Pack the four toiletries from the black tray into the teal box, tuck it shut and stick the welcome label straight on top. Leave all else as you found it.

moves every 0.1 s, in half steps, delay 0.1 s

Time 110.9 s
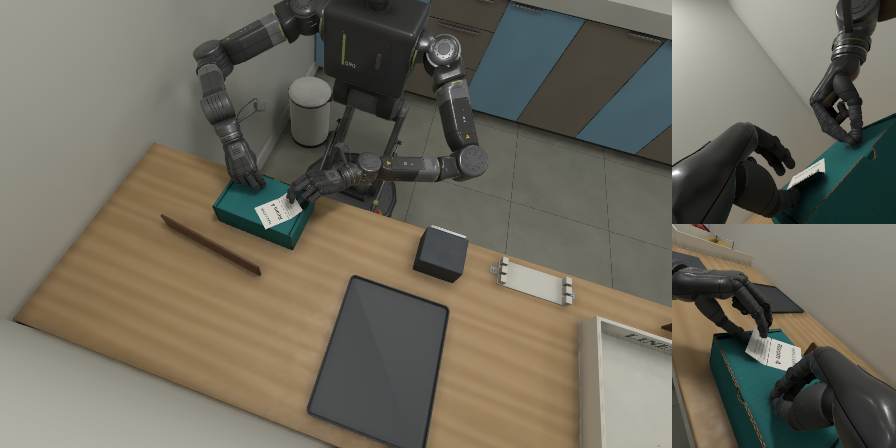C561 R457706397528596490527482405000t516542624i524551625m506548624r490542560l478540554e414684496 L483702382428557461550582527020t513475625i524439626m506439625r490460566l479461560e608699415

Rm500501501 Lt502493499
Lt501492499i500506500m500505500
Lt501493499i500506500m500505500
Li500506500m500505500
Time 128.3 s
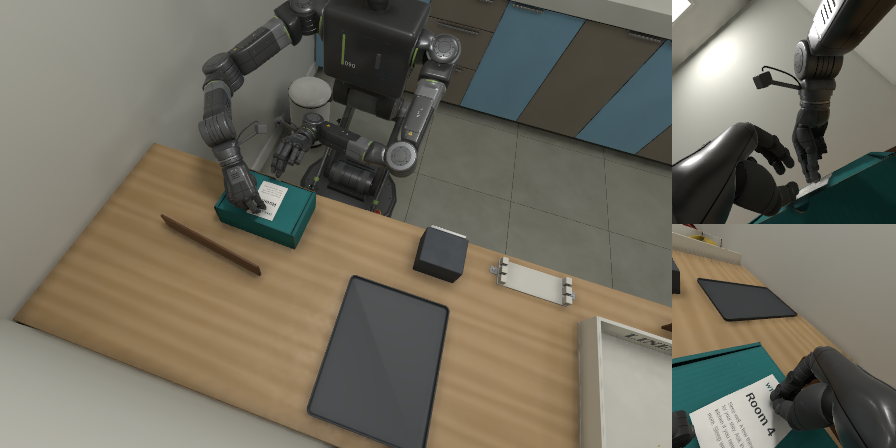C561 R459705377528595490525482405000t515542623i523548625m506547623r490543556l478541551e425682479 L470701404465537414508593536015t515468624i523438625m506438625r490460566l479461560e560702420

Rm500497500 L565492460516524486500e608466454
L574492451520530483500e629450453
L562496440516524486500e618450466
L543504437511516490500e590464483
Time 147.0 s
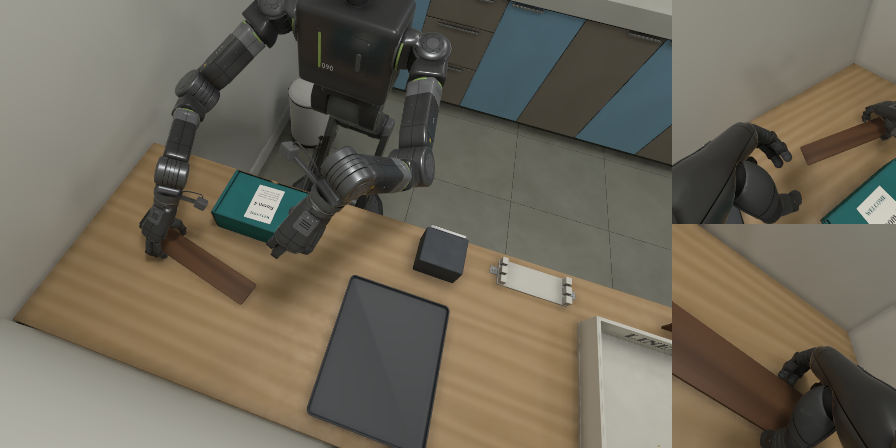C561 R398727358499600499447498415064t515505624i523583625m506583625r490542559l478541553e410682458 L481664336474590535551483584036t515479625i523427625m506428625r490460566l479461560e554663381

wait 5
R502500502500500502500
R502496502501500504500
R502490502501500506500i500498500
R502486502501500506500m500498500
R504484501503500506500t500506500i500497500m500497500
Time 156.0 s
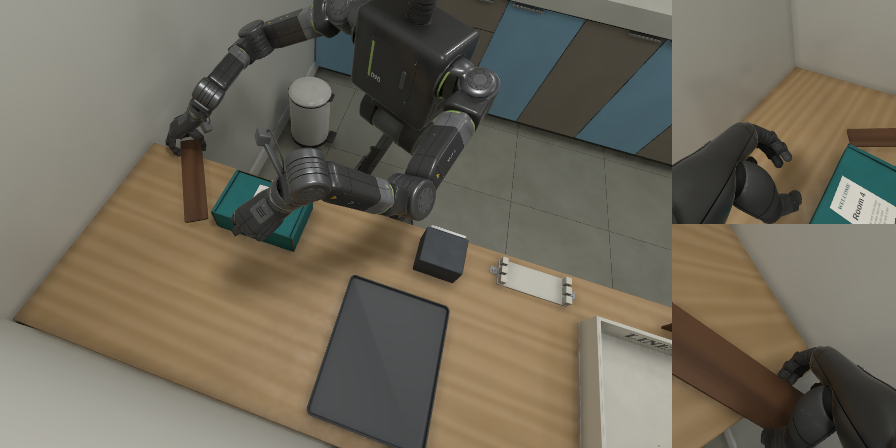C561 R393727443499600499403499476063t515506624i524584625m506584625r490541559l478541554e445683524 L464664346489590542579483559036t515479625i523427625m506428625r490460566l479461560e549662361

hold
hold
hold
hold
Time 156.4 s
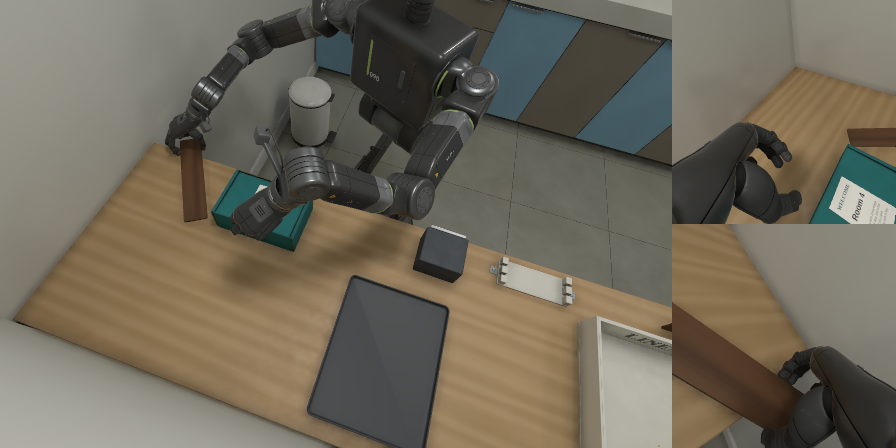C561 R393727443499600499403499476063t515506624i524584625m506584625r490541559l478541554e445683524 L465664346489590542579483559036t515479625i523427625m506428625r490460566l479461560e549663361

R505498505500502500500t501507500
R508498511500506500500
R513498518500510500500
R517498522500510500500
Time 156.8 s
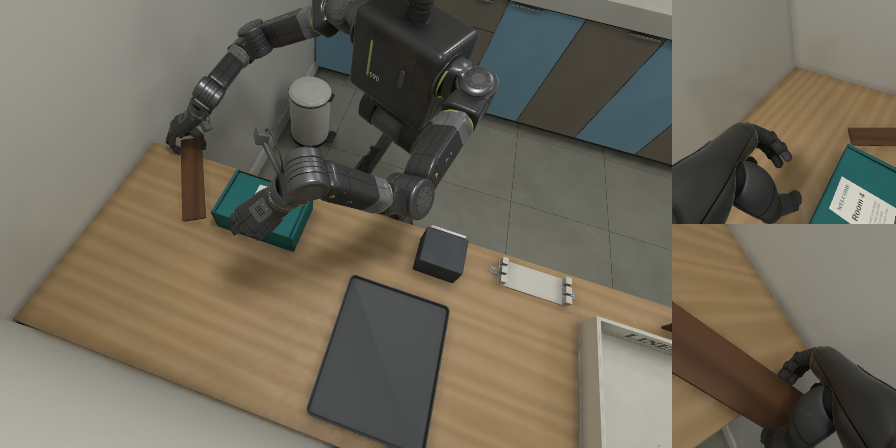C561 R394727445499600499402498480062t516507624i524585625m506585625r490541559l478541554e445683526 L465664346489590542579483559036t515479625i523427625m506428625r490460566l479461560e549663361

R518498524500510500500
R518498524500512500500
R518498524500512500500
R518498524502512500500
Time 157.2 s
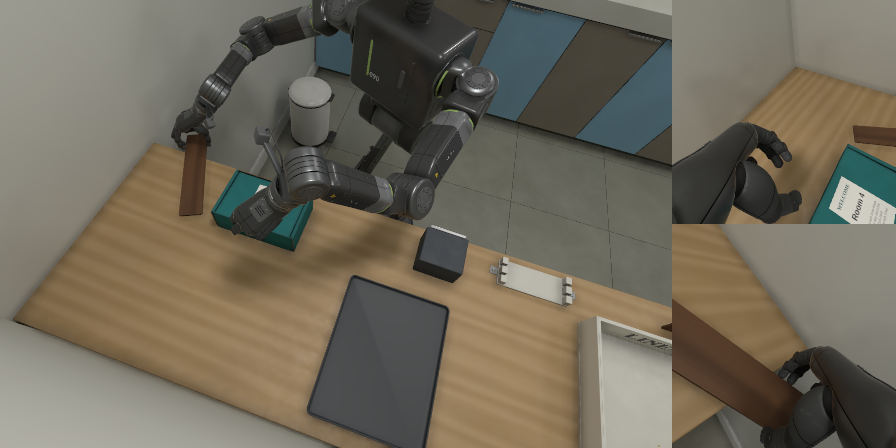C561 R397727449498600499401498487062t516507624i524585625m506585625r490541559l478541554e446683529 L465664346489590542579483559036t515479625i523427625m506428625r490460566l479461560e549663361

R518498524502512500500
R515498522500512500500
R515496518500510500500t499505500
R512496512500506500500t499502500
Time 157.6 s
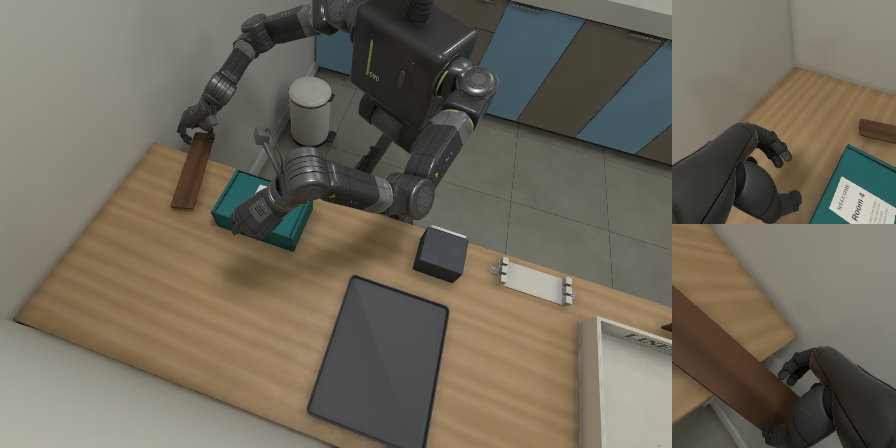C561 R400727454498600500400498496055t516512624i524582625m506582625r490541559l478541554e447682532 L465664346489590542579483559036t515479625i523427625m506428625r490460566l479461560e549663361

R507498507i500497500m500497500r500500501l501499501
Rt500499500i500501500m500501500r500500502l501499502
Rt500498500m500502500r500500503
Rl500499502
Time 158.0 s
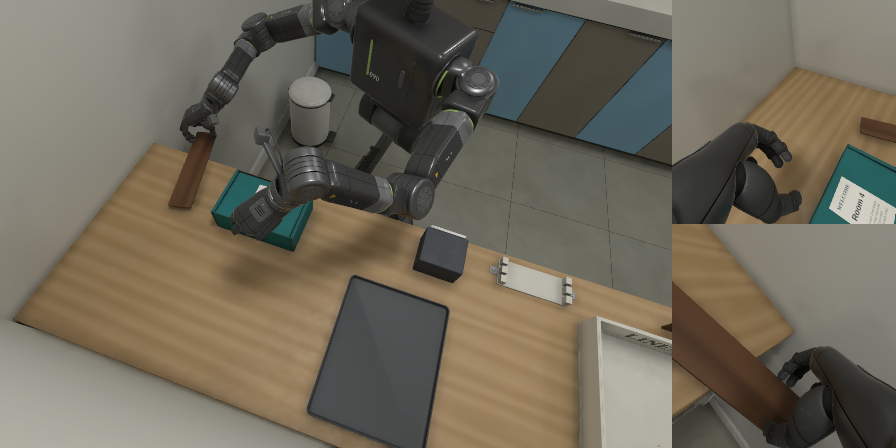C561 R401727455498600500400498497053t515513624i524582625m506581625r490541560l479540555e447682533 L465664346489590542579483559036t515479625i523427625m506428625r490460566l479461560e549663361

Rt499500500i500496500m500497500r500500502
R502494500t500498500i500501500m500501500r500499502l500500502
Rt500501500i500497500m500498500
R504492499i500497500m500498500r500500502
R504490499t500499500i500501500m500502500r500500501
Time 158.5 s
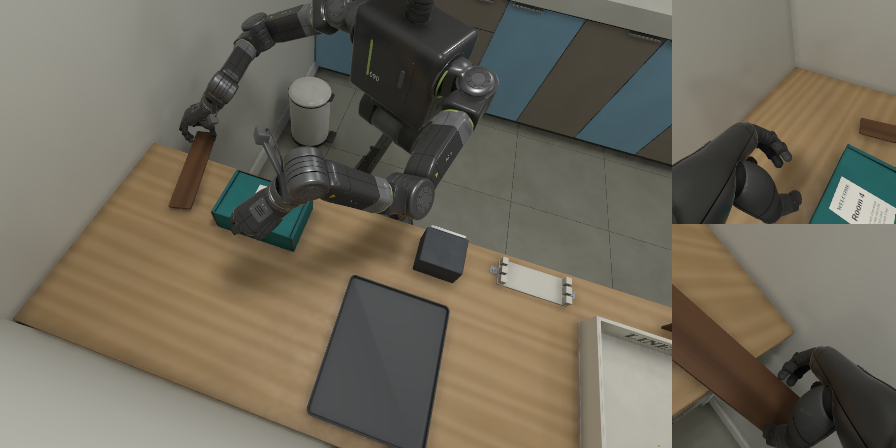C561 R401727455499600500400499497055t515512624i524582625m506582625r490540563l478540558e447682533 L465664346489590542579483559036t515479625i523427625m506428625r490460566l479461560e549663361

R502486500t500498500i500503500
R502486500
R502488500t500497500r500500502l500500501
Rt500498500
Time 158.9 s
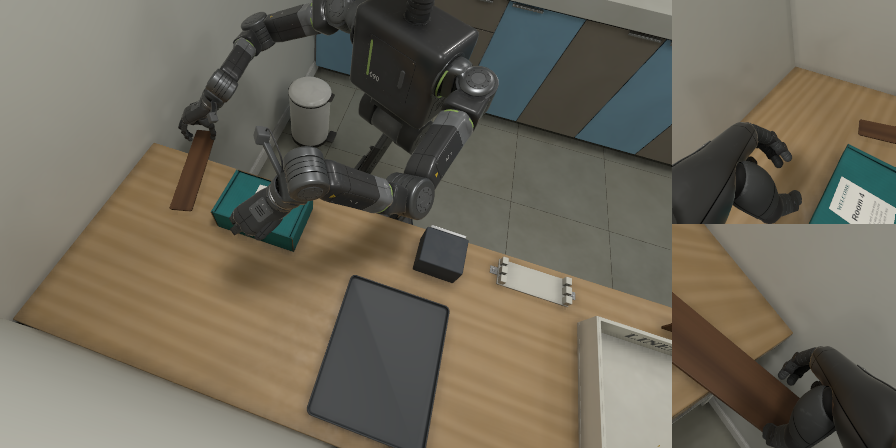C561 R401725455499600500400499497057t515511624i524583626m506584625r490540564l478540558e447682533 L465664346489590542579483559036t515479625i523427625m506428625r490460566l479461560e549663361

Rt500499500
Rl501499501
hold
hold
R504496499
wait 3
